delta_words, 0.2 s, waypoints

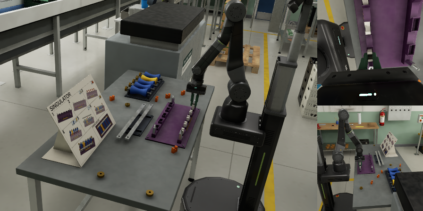R 288 847 1772, -3 99 -12, -96 0 28, 13. Base. Camera 916, 4 44 90, 100 -9 0

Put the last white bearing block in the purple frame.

R down 9 near 1 tipaway 0 close 13 B500500500
